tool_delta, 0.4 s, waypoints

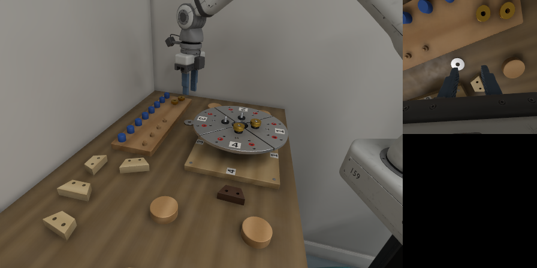R -25 279 774, 1 100 -1, 51 1 86, 38. Base. Camera 388, 3 51 86, 100 -6 0

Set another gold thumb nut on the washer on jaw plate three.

R578529525499501428500 B500500500
